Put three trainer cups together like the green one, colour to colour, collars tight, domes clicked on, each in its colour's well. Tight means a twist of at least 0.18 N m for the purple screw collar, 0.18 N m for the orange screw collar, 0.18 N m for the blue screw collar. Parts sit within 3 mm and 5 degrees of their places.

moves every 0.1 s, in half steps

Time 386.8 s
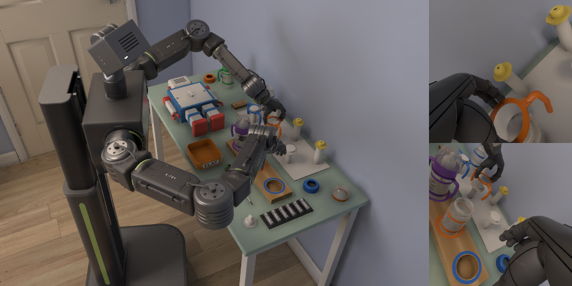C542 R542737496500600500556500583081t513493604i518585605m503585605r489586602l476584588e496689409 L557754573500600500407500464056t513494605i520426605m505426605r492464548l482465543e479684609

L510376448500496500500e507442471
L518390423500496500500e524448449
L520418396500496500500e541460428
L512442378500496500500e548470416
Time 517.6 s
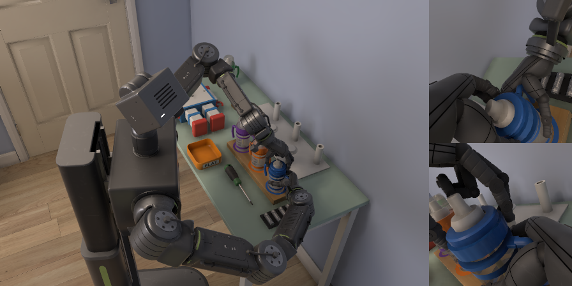C542 R553769505432542559566500575049t512509604i518568605m503572606r489573603l477568591e529737399 L552754506498600501402497520053t512489604i520422605m504426605r492466551l483467546e486686567

L500498500497626497500r500500498l500500498
L500498500497624497500e499528504
L500498500496624499500
L499498497496630499500t502492500i500505501r499499499l500499499
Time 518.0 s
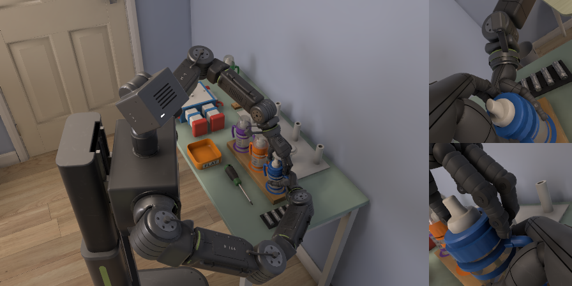C542 R553769506432543560566500575049t512509604i518568605m504572606r489573603l478568591e529737399 L553754506499600503438497579053t512489604i520421605m504426604r492467549l482467544e484690569

L498498495496636500500
L498498495495638502500e577522457
Rt502529493i500490498r501496500l499498501 L496498494495636502500t502493500i500504501m501508500r500499499e589512445
L496498494495604502500t501497500i500501500m500503500r501500500
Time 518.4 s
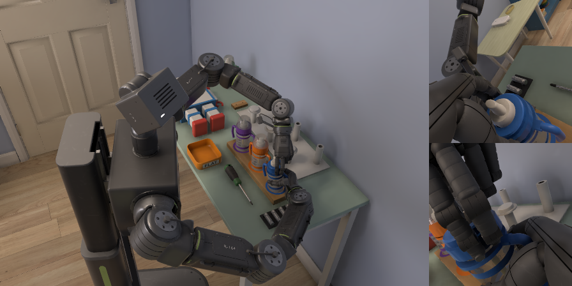C542 R552769506432543559566500575049t513509604i518569605m504572606r490573603l478569591e529737399 L553754506500600502508498600053t511490605i520422606m504426605r491466548l482466543e495694563

L495498496497564501500t501500500i500499500m500499500r500501500
Lt501500500i500498500m500498500
L494498498t501500500i500497500m501498500
Lt501501500i500497500m501498500
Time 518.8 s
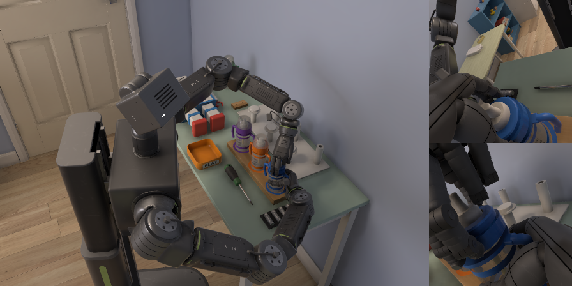C542 R553769506432543559566500575049t514510604i518569605m504572606r490573603l477569592e529737399 L553754506500600501535499594058t511492605i520420606m504423605r492466548l482466543e500694560

Lt501505500i500495500m501496500r500500501l500501501
Lt501513500i500493499m501493500r500500503l500500503
Lt501511500i500496499m501495500r500501503l500501502
L499498497500498500500t501506500i500499500m501499501r500499504l500501504
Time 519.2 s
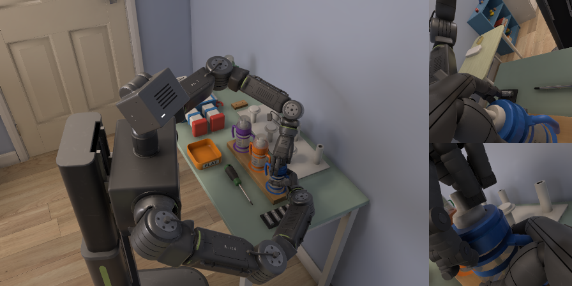C542 R553769505432542560566500575048t514510604i518570605m503572606r490573603l476568592e529737399 L553754506500600501536499593075t512503605i520413605m505417605r492467550l482467545e500694560

Rt499527494i499488499m500491498l502498500 L499498497500464500500i500502500m500501500r500500504
L498498499500422500500i500502500l501500503e453490533
L496498499500388500500i500503500l501499502
L496498499498370499500r500500501l501500501
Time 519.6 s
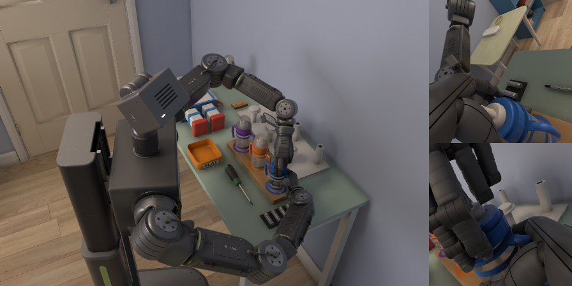C542 R553769505432542560566500575049t514510604i518570605m503572605r490573603l477569592e529737399 L553754506500600502503498600074t512504605i520417606m505418605r492467554l482467549e494693564

L496498499499368497500l500500501e433470534
L497496497497372497500r500499501
L494496493497378497500e461488517
L495496491496378499500e479512511
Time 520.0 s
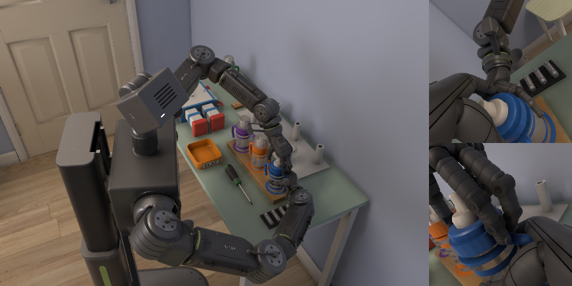C542 R553769505432542559566500575049t514510604i517570605m503572605r490573603l477569592e529737399 L553754506499600503435497576074t512504605i520417605m505417605r492466555l482467550e484689569

L498496493497374497500
L501494496498368495500i500501500
L505492498498362493500t500497500i500500499
L505492498498360493500i499500500e580496454
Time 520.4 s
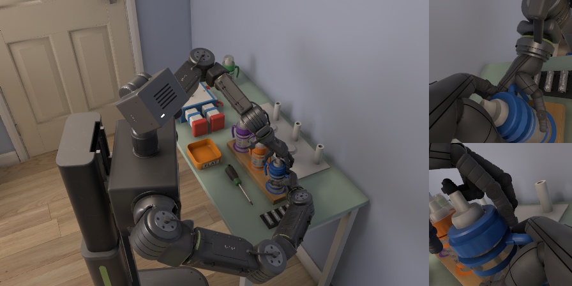C542 R553769506432542559566500575049t514510604i517570605m503572605r490573603l477569592e529737399 L552754506497600501401497515073t513503605i520417605m505417605r492466555l482467550e486691568

Rt498527494 L504494495500360494500i500500501e602458433
L500496494501360496500t500498499i500500501e617396394
L501496498503376497500t500498499e606368374
L500494504506412496500t500497500i500499500e572390395
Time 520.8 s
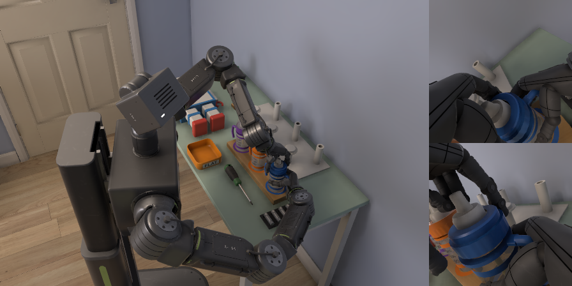C542 R553769505432542559566500575049t513510604i517569605m503572605r490573603l477569592e529737399 L552754504499600498418498443069t513499604i520417606m505418605r492466555l482467550e503680555

Lt500495500
Lt500494500e517462464
L499496504502494501500i500499499
Lt500495500i500498499e504474478
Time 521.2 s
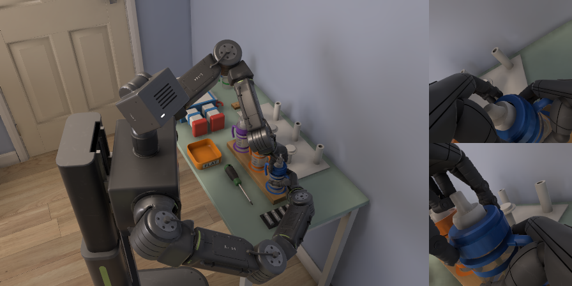C542 R553769505432542560566500575049t513510604i517569605m503572605r490573603l477569592e529737399 L553754506501600500432500427065t513494604i520416606m505418605r492466555l482467550e507671546

L498498499501514503500t500497500i500499500m500503500
L499498497502556501500t500492500i500503501m500505500r500500498l500500499
L498500499500598500500t501488500i500506502m500507501l501500498e436534580
L496500499500624500500m500505500r500500497e410574613
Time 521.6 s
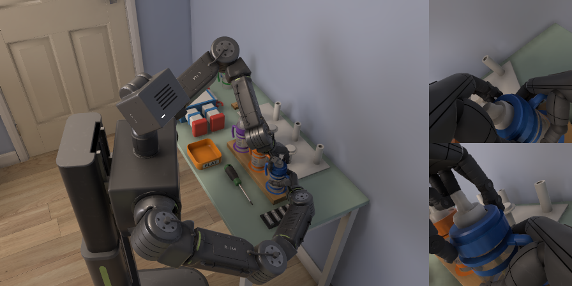C542 R553769505432542560566500575048t513510604i517570605m503572605r490573603l477569592e529737399 L553754505499600500416499446058t513491605i520417606m505422605r492466554l482467549e503670550

L496498500500636500500t500488499i500506500m500505500l501500498e392602621
L497498503501638498500m500505500r500500498l500500498e393608602
L499498504499638497500i500505500m501507500r500500498l500500498e409588572
L499498504499632497500r500500498l500500498
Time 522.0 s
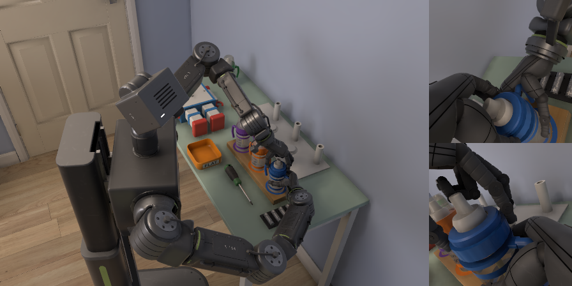C542 R553769505432542559566500575049t512509604i517569605m503572605r490573603l477569592e529737399 L552754505497600501402497519053t513487605i520420606m504423605r492466552l482467546e487685566

L501496503497626497500t501491499i500505501r500500498
L502496501495622496500m501508500r500500498l500499498e496526505
L503496499495624496500
L501496498494628498500
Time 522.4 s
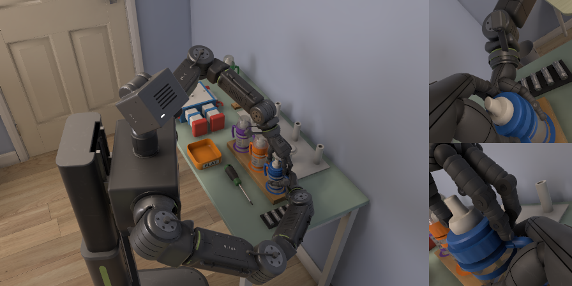C542 R553769505432542560566500575049t511509604i518568605m503572605r490573603l478569592e529737399 L553754506499600503437497578053t513487605i520419606m505422605r492466549l482466544e484690569

L500496496496634500500r500499498l500499499
Rt501529494i500490499m500492499r499496500l499497500 L498496495496638500500e576526459
L497496492496636500500t502493499m500507500e585514448
L496496494496606500500t501497500i500502500m500503500r500500501
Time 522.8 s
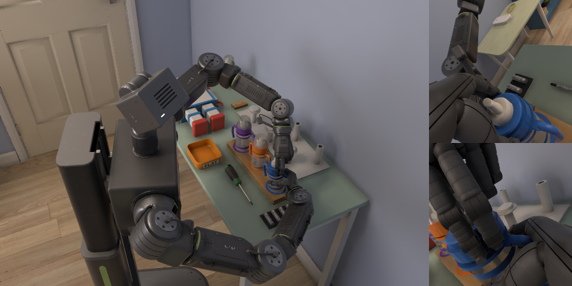C542 R552769506432543559566500576049t512509604i518569605m503572605r489573603l478569591e529737399 L553754506500600502507498600053t512488605i520420606m504423605r492465548l482465543e494694563

L496496494495566502500t501500500i500499500m500499500l500501501
L495498496t501500500i500497500m501498500r500501501
L494498498499512502500t501500500i500497500m501497500
Lt501501500i500497500m501498500
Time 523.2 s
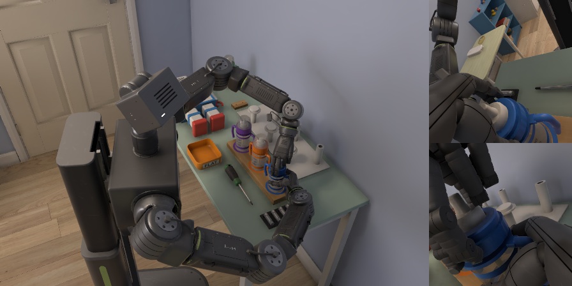C542 R553769505432543560566500575049t512509604i518569605m503572605r489573603l477568591e529737399 L553754506500600500535500594058t511490605i520418606m505420605r492466549l482466544e500694560

Lt501504500i500496499m500496500
Lt501513500i500495499m500495500r500500503l501500503
Lt501513500m500497500
L498498499501492498500t501509500m500501500r500501503l500500502
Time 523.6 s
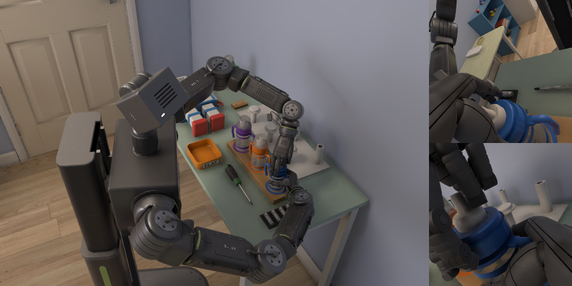C542 R553769505432542560566500575049t512509604i518569605m503572605r489573603l477568591e529737399 L553754506500600500536500593074t512501605i520413605m505416605r492466551l482466546e500694560

L498500499501456498500i500501500r500500502l500500501e473494519
L498500499501414498500l500500501
L498498499500384500500i500503501r500500502
L496496499498370499500i500503500l500500501e426476542
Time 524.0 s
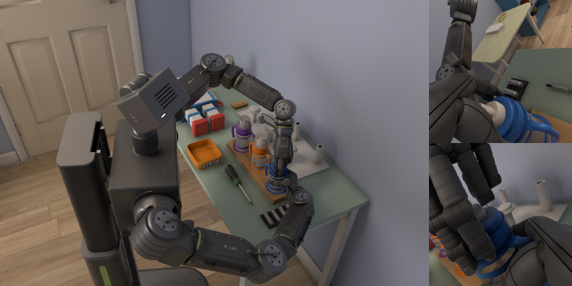C542 R553769505432542560566500575049t512510604i518569605m503572605r489573603l477568591e529737399 L553754506500600502499498600075t513504605i520414605m505417605r492467553l482466548e493693564

L497496497498368499500i500504500r500500502l500500501
L496496494499372497500m501501500l500501502
L497496492497378497500e466494515
L497494492497378497500
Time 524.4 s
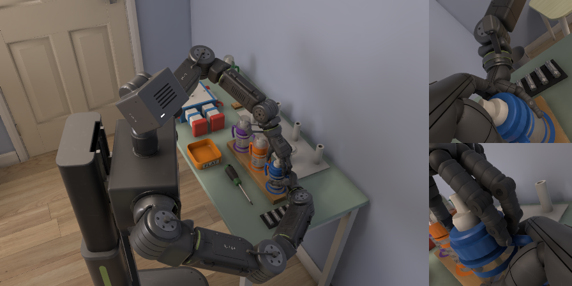C542 R553769505432542559566500575049t513510604i518569605m503572605r489573603l477568591e529737399 L552755506499600503433497574074t513504605i520417605m506417605r492467555l482467549e484689569

L500494496497372497500
L501494496498366495500m500502500
L503494497498362493500t500496500m499500500
L504494495498360493500e583498453
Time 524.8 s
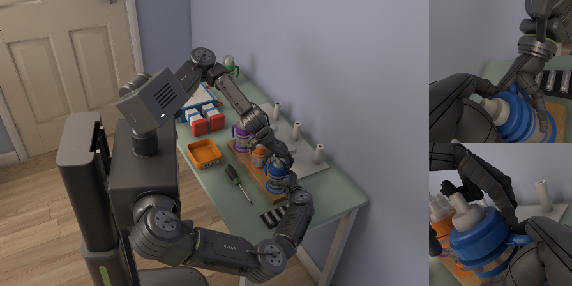C542 R553769506432542559566500575049t513510604i518569605m503572605r489573603l477568591e529737399 L552755506497600501401497511073t513503605i520417605m506418605r492467555l482467550e487691568

L502494494500360496500e605456425
L502496494501360496500t500497500e618394385
L500494500503382497500t500497500e600374376
L500492504506420496500t500497500e564398403
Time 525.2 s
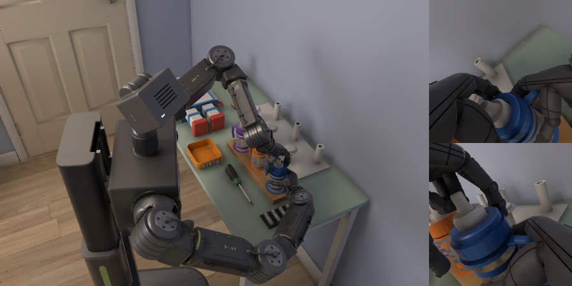C542 R553769505432542559566500575049t513510604i518569605m503572605r489573603l477568591e529737399 L552755504499600498420498440068t513499605i520418605m505417605r492467555l482467550e503679554

L500492506t500497500e531436439
L498496506504486500500t500497500e513464467
Lt500497500
L500498500502498501500t500497500e505480483
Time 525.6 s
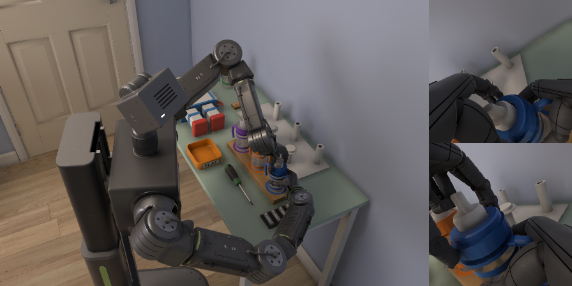C542 R553769505432542559566500575049t513510604i518569605m503572605r489573603l477568591e529737399 L553754506500600500431500427065t513496605i520418605m505417605r492467555l482467550e507671546

L499498497500520500500t500497500e491486501
L499498497500562500500i500503500m500502500
L496500499499600502500t500492500i499506501m500505500r500499498l500499499e434540586
L496500500500622500500t500486499i499508501m500508500r500500497l501500498e407580616
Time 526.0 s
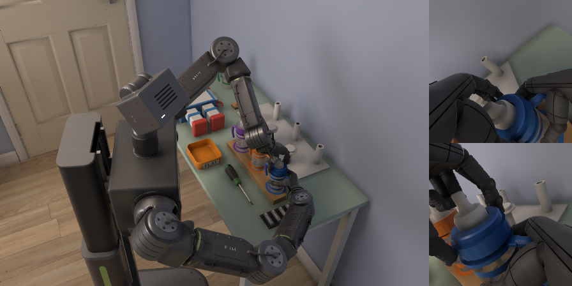C542 R553769505432542560566500575049t513510604i518569605m503572605r489573603l476568591e529737399 L553754505499600500415499447060t513493605i520421605m505419605r492466555l482467550e502670550

L496498500500630500500t500484499i499508501m500509500l501500498e396606616
L499498504501630498500t500485498i500511500m500508499r500500498l501500498e398600595
Ri500489499r501495499l501498501 L499498504499630497500i500513500m500508499r500500498l500500498e413580567
L499498504499628497500i500514500r500500498l500500498
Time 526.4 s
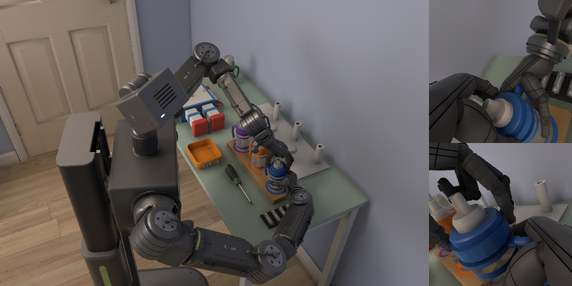C542 R553769505432542560566500575049t512509604i518569605m503572605r489573603l477568592e529737399 L552754505497600501402497517052t512488605i519422605m505424605r492466552l483467547e487685566

Rl501497500 L499496502497626497500t502487498i500513500r499500498l500500498
L500496500497622497500r499500498e490528509
L501496498495622496500
L499496497496624499500r500499498l500499498
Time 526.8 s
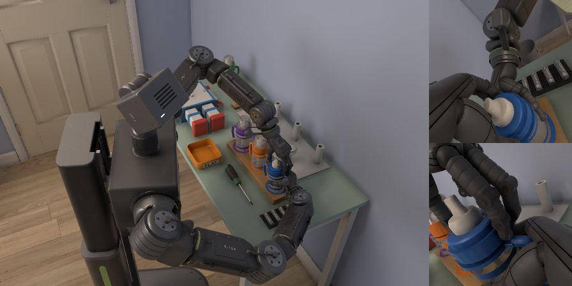C542 R553769506432543560566499575049t512509604i518568605m503572605r490573602l477568591e529737399 L553755506499600502435497576052t512488605i519422605m505424605r492467549l482467545e484690569

L498496495496628500500
L498496495496626500500e568522464
L496496494495622502500
L496496494495610502500t504486498r500499499l500499499e576502450
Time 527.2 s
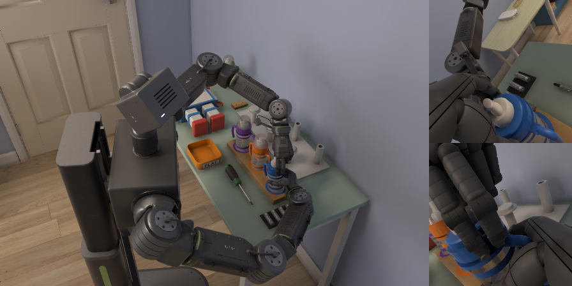C542 R552769506432543559566500576049t513509605i518569605m503572605r490573602l478568591e529737399 L553755506500600502499498600052t511489605i519423605m504425605r492466548l482466543e493694564

L496496494497592501500
L496496494497560501500
L495496496t505483498i500510500m501505500r500499500
Rt500529493l499497501
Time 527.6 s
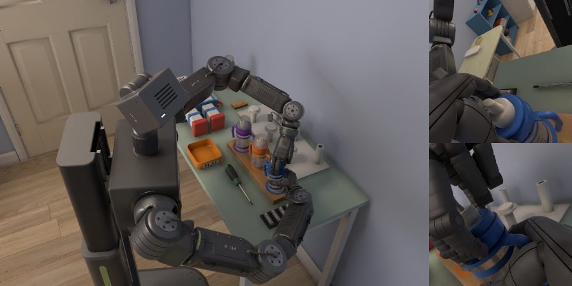C542 R552769506432543559566500576049t513509605i518569605m503572605r490573602l478568591e529737399 L553754506501600500538499592052t512490605i519424605m504426605r492465547l482465543e500694559

L493496497499506502500
hold
hold
L495498496499498502500t503484498i500508500m500504499
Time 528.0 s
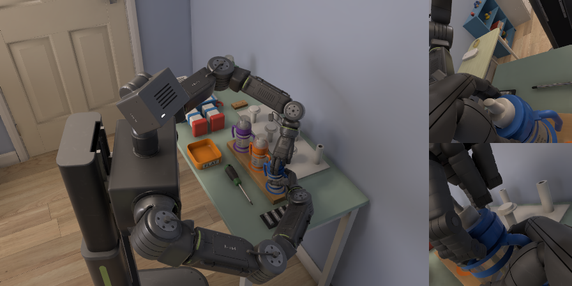C542 R552769506432543559566500576049t513509605i518569605m503572605r490573602l477569592e529737399 L553754506501600501540499592053t513490605i519424605m504426605r492464547l482465543e501694559

Lt501493500i500504500m500502500
L494498498t500501500i500499500m500499500
L494496498499502502500i500499500
Lt501501500i500498500m500498500
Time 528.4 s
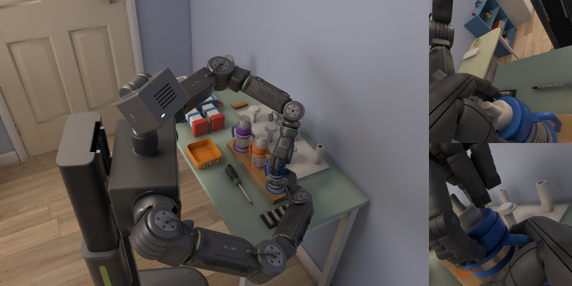C542 R553769506432543559566500575049t513510604i518569605m503572605r489573602l477569592e529737399 L553754506500600500539500592056t511493605i519423605m504424605r492464547l482465543e501694559

L496498499500492500500t501501500i500498500m500498500
L496500499500454500500t501503500i500496500m500497500
L496498499500412500500t501512500i500494500m501492500r500500501l500501503e443494540
L498498499500380500500t501510500r500502505
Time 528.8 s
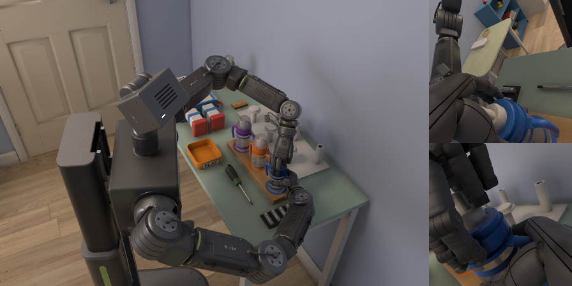C542 R553769505432542560566500575048t513510604i518569605m503572605r489573602l476568592e529737399 L553754506500600501520499598065t512497605i519418605m504419606r492464547l482465543e497694562

L496496499499366497500t500497500i501504500m501503500r500502508l501502507e422476545
L497496497499366497500t500496500i501505500m501504500
L498496495497372497500i500504500m501504500
Rt498527494i499487499m501491499r501495500l502497500 L498494493495400496500t500497500i500498500m500499500l500500501
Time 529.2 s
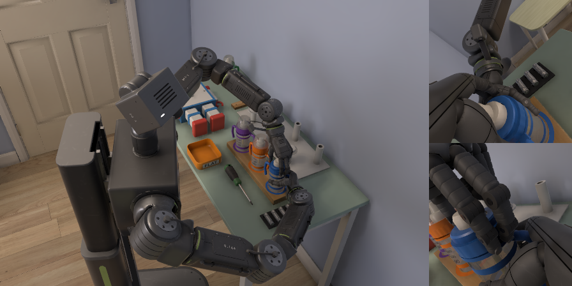C542 R553769506432542559566500575048t514511604i518570605m503572605r489573602l476568592e529737400 L552755506499600503448497586066t513498605i520420605m507418605r492466555l482467550e485689568

L500494494495436496500e482498508
hold
L499498497498490499500t500497500m498500500
hold
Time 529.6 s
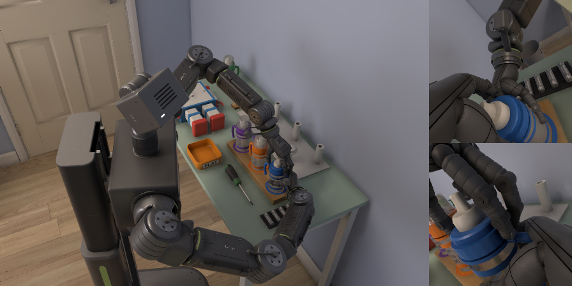C542 R553769505432542559566500576048t513510604i517569605m503572606r489573602l477568592e529737399 L553754506500600500427500568064t513495605i520418605m505418605r492466555l482467550e483689569

L496498499500500500500
L498498499502520501500t500498500
L498500499502554501500t500498500
L498500499500586500500
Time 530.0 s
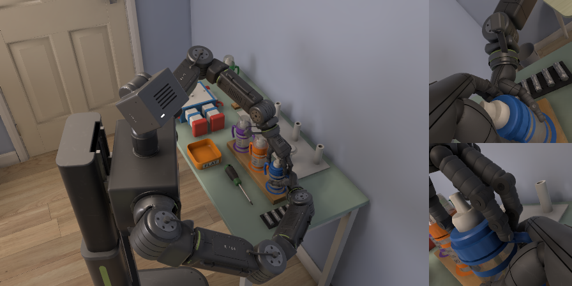C542 R553769505432542560566500575048t513510604i517569605m503572606r489573602l477568592e529737399 L553754506499600501435499576062t513492605i520418605m505418605r492466555l482467550e483690569

L499498497498606499500t500498500
L500496496498614499500t500498500
L500496496496616499500e569518463
L498496493496606499500t500498500
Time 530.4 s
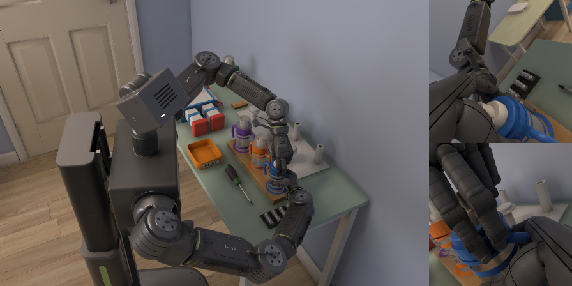C542 R553769506432542560566500575048t513510604i517569605m503572606r490573602l477568592e529737399 L553755506500600501489498599060t513490605i520418605m505417605r492466555l482467550e491693565

L498496495498586499500e561498460
Rt498528493i500488498 L498496495498560499500
Lt500500499i499501500m500501500
L499498497500514500500t500494499i499504501m500504500r500500499l500500499
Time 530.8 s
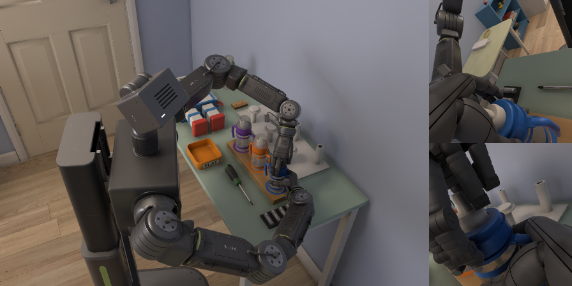C542 R553769505432542560566500575048t512510604i517569605m503572606r490573602l477568592e529737399 L553754506500600500529500596059t513490605i520418605m505418605r492466555l482467550e498693561

L498498499t500488498i499507501m500507500r500500497l500500498
Lt500485498i500508501m500508500l501500498
Ll501500498
Lt500490499r500500499
L499498497500498500500t500497500i500501500m500502500r500500501l500500501
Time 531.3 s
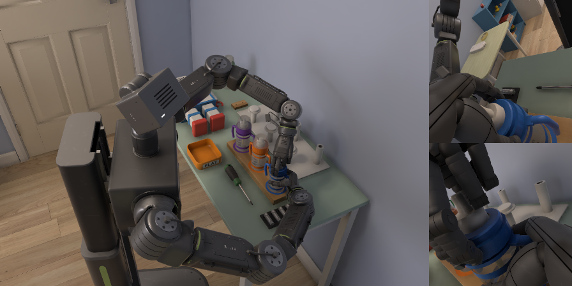C542 R553769505432542560566500575048t512509604i517569605m503572606r490573602l477568592e529737399 L553754506500600500530500595052t514487604i520423606m505420605r492466552l483467547e499693560

Lt500501500i500499500m500499500
Lt500502500i500498500m500498500
Lt500502500i499497500m500497500
Lt500502500i499497500m500497500
Rt501528494r500495500 L496498499502488501500t500508500i500494500m500494500
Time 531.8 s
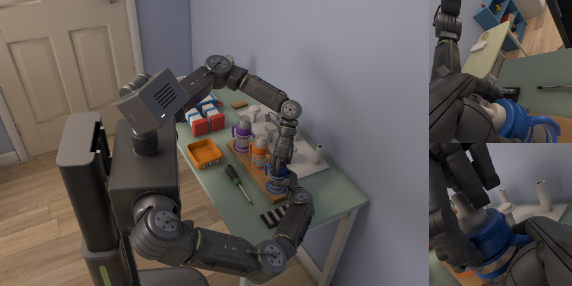C542 R553769505432542560566500575048t512510604i517569605m503572606r490573602l477568592e529737399 L553754506500600500529500596060t514490604i519419606m505416605r492466554l482467549e499693560

L496500499502450501500t499513500i500494499m500496500r500500501l500500501
L496500499503410499500i501497499m500499500
L496498499501378498500t499507500m500502500r500500501e424482545
L498496499499366497500t500496500i500503500r500500501l500500501
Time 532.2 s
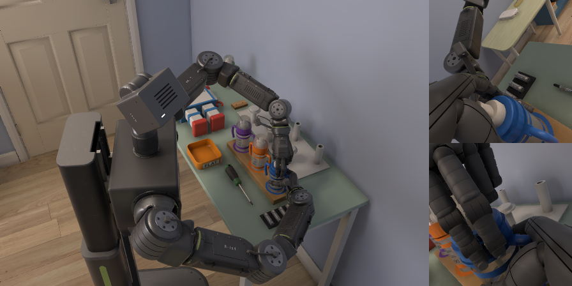C542 R553769506432542559566500575048t512510604i517569605m503572606r489573602l477568592e529737399 L553755506499600503480497598075t513502605i520415605m505415606r492466555l482467550e491692565

L497496497497368497500t500495500i500505500m500504500
L496496494496374499500i500505500m500504500e458482518
L497494492494404498500t500496500i500499500m500504500
L498494493495440496500t500495500i499499500m500505500e486508507
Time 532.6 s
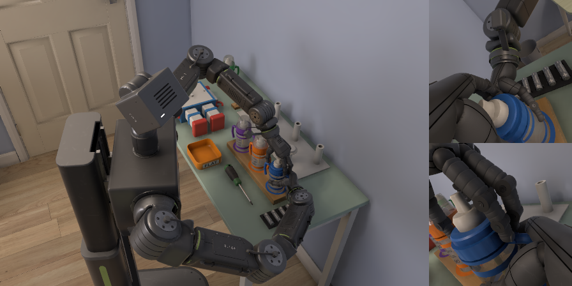C542 R553769506432542559566500576048t513510604i517569605m503572606r489573602l477568592e529737400 L552754506499600501425499566066t513496605i520417605m506418605r492466555l482467550e483689569

Lt500495500m500499500
Lt500496500
Lt500496500
L498498499
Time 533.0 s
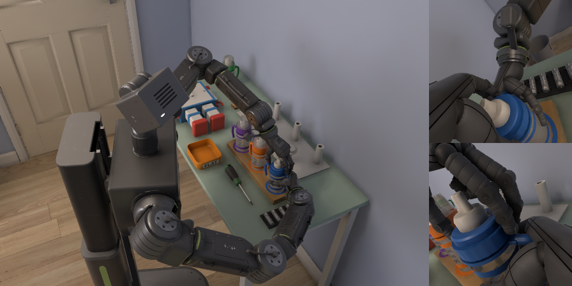C542 R553769505432542560566500575048t513510604i517569605m503572606r489573602l477568592e529737399 L553754506500600500420500560061t513491605i520417605m506417605r492466555l482467550e482690569

L498500499502524501500t500497500
L498500499502560501500t500497500
L498498499500590500500t500497500
L501496498498606499500t500497500
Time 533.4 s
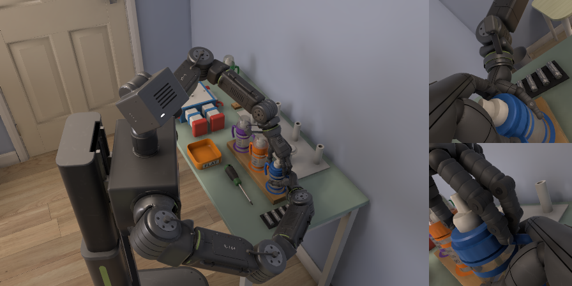C542 R553769505432542560566500575048t513510604i517569605m503572606r489573602l477568592e529737399 L552755506499600502444498583058t513487605i519416605m506416605r492466555l482467550e483691569

L500496496498614499500
L500496496496616500500t500498500
L498496493496604500500
L498496495496584499500t500498500e556512466
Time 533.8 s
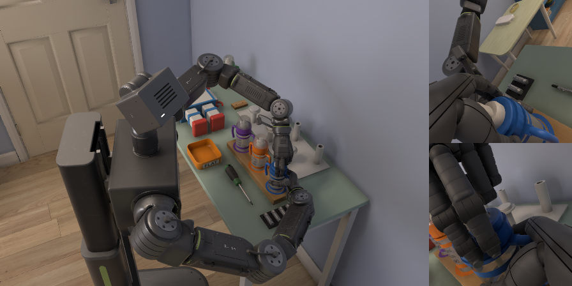C542 R553769505432542560566500575048t513510604i517569605m503572606r489573602l477568592e529737399 L553754506499600501502499600057t513486605i519417605m506416605r492466555l482467550e492694565

L498496495498556499500i500504501m500502500
Lt500492498i500507501m500506500r500500498l500500498
L499498497500514500500t500486497i500510501m500508500l501500498
Lt499486497m500507500r500500497
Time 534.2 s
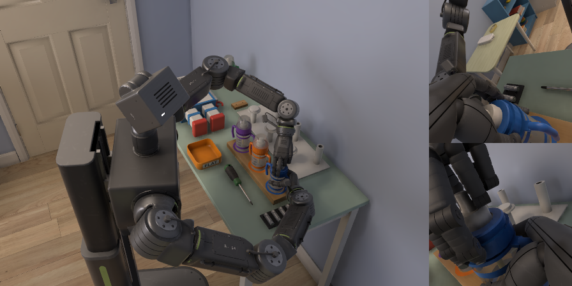C542 R553769505432542560566500575048t513510604i517569605m503572606r489573602l477568592e529736399 L553754506500600500520500598050t515484604i520423606m506419605r492466554l482467549e496695562

Lt499485497i500507500m500509500l501500498
Lm500510500r500500498
Lt499490498i500504500m500506500
L496498499503498499500t500498500i499500500m500501500r500500501l500500501
L496498499503496499500t500501500i500498500m500499500
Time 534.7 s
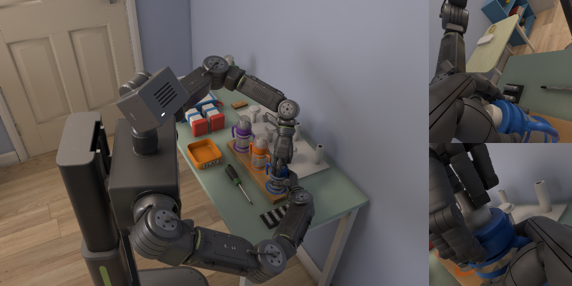C542 R553769505432542560566500575048t513510604i517569605m503572606r489573602l477568592e529736399 L553754506500600500520500598050t515484604i520424606m506419605r492466552l483467547e497695562

L498498499501498498500t500501500i500498500m500498500
L499498497500500500500t500501500i500497500m500497500
L499498497500500500500t500502500i500497500m500497500
L499498497500486500500t499510500i500493500m500494500l500500501
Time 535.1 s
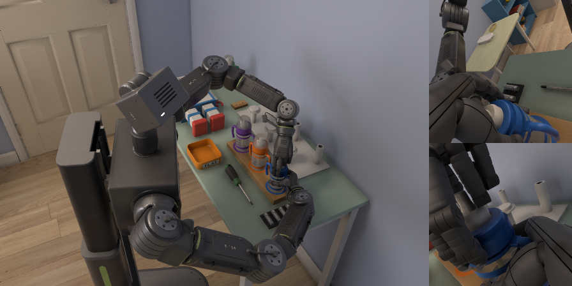C542 R553769505432542560566500575048t513510604i517569605m503572606r489573602l477568592e529736400 L553754506500600500520500598056t516487605i520421606m506416605r492466553l483467548e496695562

L498500499500446500500t497519500i500493500r500500501
L498500499500406500500r500500502l500500501e441486535
L496498499501376498500t498508499i500501500m500501500l500500501
L496496499501366498500t499497500i500502500m500504500
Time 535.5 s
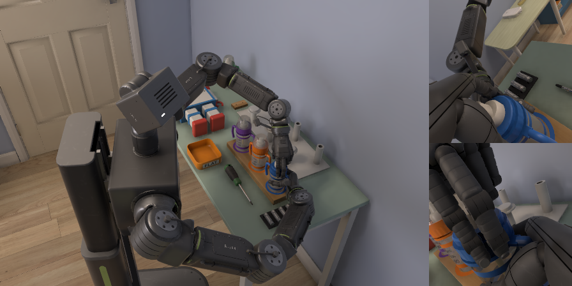C542 R553769505432542559566500575048t513510604i517569605m503572606r489573602l477568592e529737399 L553755506500600502478498597078t513504605i520415606m506411605r492466555l482467549e489693567

L495496496499366497500i500497499m500505500
L496496494494374498500t500495500i499497499m500505500e466496515
L498496493495406496500m500505500
L500494494495444496500t500497500m499500500e491518505
